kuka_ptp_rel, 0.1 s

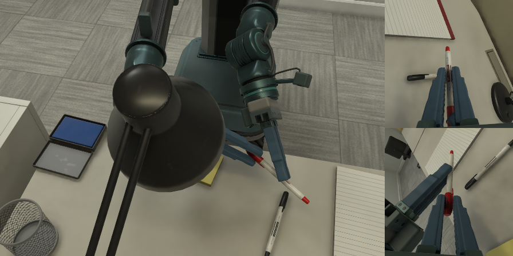R joints -7 200 200 62 -83 157, 847 139 106, 1 88 -47, 45 -43 -79, 13. L joints -6 110 131 -45 -44 -71, 871 198 100, 76 41 -50, 63 -30 71, 9. Torso joints 481. Camera 1227 105 659, -60 -12 -79, -20 98 0

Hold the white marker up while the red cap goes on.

R: PTP_REL {A1 0.14, A2 -0.6, A3 -0.6, A4 0.00, A5 -0.12, A6 -0.07}
R: GRIP(0.3)
L: GRIP(0.5)
